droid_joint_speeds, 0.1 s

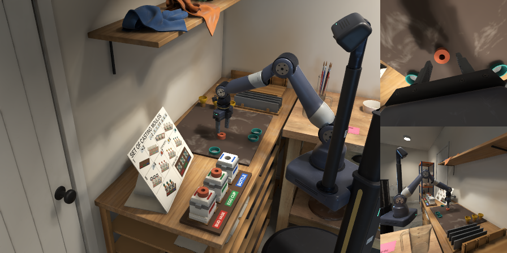R joints -27 48 69 0 63 15, 543 241 73, 1 0 -100, 21 -98 0, 62. Torso joints 511. Base. Camera -743 1324 1050, 72 -49 -50, -57 -82 -1

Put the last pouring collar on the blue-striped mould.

[-0.03, 0.07, -0.01, 0.00, -0.06, 0.03, 0.44, 0.000, 0.000, 0.000, 0.00]
